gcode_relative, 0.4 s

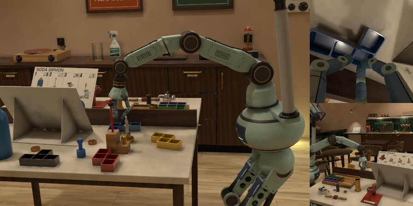R 678 -17 929, 13 0 -99, 98 -17 13, 12, tips 0 -26 147, 7 4 146, -7 3 146. Base. Camera 629 1776 1493, -8 -96 -27, -100 9 -4

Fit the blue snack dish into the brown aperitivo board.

G91 G1 X-0.6 Y-0.2 Z-17.2 A-0.7 B-0.2 C2.3 S9.9
